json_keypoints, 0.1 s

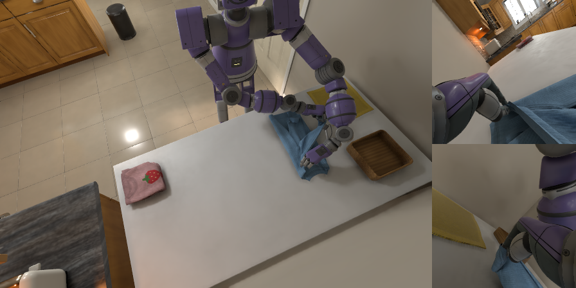R 324 404 861, 33 50 -80, 23 78 58, 0, tips 4 55 116, 20 36 116, 6 46 63, -11 43 56. L 540 240 840, 13 -28 -95, -37 88 -31, 0, tips 15 -40 123, 17 -55 124, 7 -45 63, -10 -43 56. Base. Camera 888 -149 1833, -47 -2 -88, 13 99 -9
{"right": {"points": [283.8, 344.7, 957.4, 321.6, 396.6, 855.5, 326.3, 412.2, 867.2], "thumb": [4.1, 55.3, 116.5], "index": [19.9, 35.7, 116.1], "middle": [6.4, 46.4, 62.7], "ring": [-10.5, 43.3, 56.2]}, "left": {"points": [523.9, 273.3, 954.1, 535.9, 248.5, 836.9, 543.3, 230.9, 843.1], "thumb": [15.4, -40.3, 122.9], "index": [16.7, -55.3, 124.5], "middle": [6.9, -45.0, 63.1], "ring": [-10.0, -43.4, 55.6]}, "base": [0.0, 0.0, 0.000]}

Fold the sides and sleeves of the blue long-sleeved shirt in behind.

{"right": {"points": [284.5, 340.1, 959.4, 321.3, 390.8, 856.5, 326.5, 406.3, 867.9], "thumb": [18.4, 73.3, 106.8], "index": [22.6, 25.4, 108.7], "middle": [6.4, 44.8, 63.4], "ring": [-10.8, 42.6, 56.2]}, "left": {"points": [524.6, 272.1, 953.8, 536.7, 247.2, 836.6, 544.1, 229.7, 842.8], "thumb": [19.8, -72.4, 105.6], "index": [22.5, -24.5, 106.1], "middle": [6.9, -45.1, 63.1], "ring": [-10.0, -43.5, 55.6]}}
